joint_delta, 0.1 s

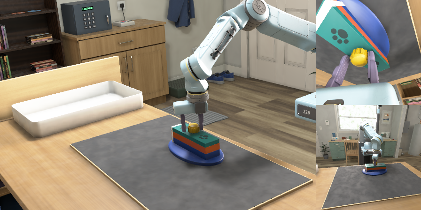R joints 24 58 37 70 165 -73 154, 695 -68 901, 0 0 -100, -88 48 0, 44. Torso joints 517. Camera 1510 968 1437, -51 -80 -33, -82 56 -8

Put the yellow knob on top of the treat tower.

R501500502500498501501501
